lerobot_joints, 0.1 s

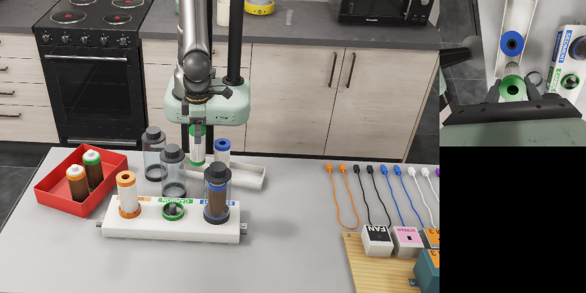R joints -4 11 4 123 -1 46 92, 433 53 158, 0 0 -100, 99 13 0, 48. Torso joints 579. Base. Camera 1514 161 911, -81 -3 -59, -5 100 2
{"j1.pos": -4.4, "j2.pos": 11.4, "j3.pos": 3.7, "j4.pos": 122.9, "j5.pos": -1.1, "j6.pos": 45.6, "j7.pos": 91.5, "grip.pos": 44, "t1.pos": 579.2, "forward.pos": 0.0, "left.pos": 0.0, "turn_left.pos": 0.0}

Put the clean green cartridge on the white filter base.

{"j1.pos": -4.0, "j2.pos": 15.9, "j3.pos": 6.1, "j4.pos": 113.7, "j5.pos": -2.3, "j6.pos": 50.2, "j7.pos": 100.0, "grip.pos": 38, "t1.pos": 579.7, "forward.pos": -0.1, "left.pos": 0.0, "turn_left.pos": 0.0}
